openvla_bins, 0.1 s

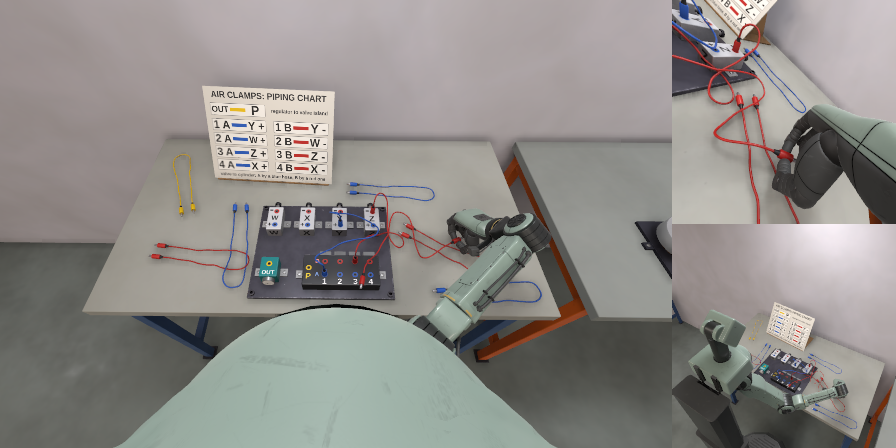R 362 55 904, 0 56 83, -25 -80 54, 1, tips 22 41 128, 25 68 130, 8 54 76, -13 52 68. Base. Head 0 56. Camera 810, 0 -56 -83

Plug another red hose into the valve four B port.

128 127 126 128 128 128 0 128 128 128 128 128 128 128 128 128 128 128 128 128 128 128 128 128
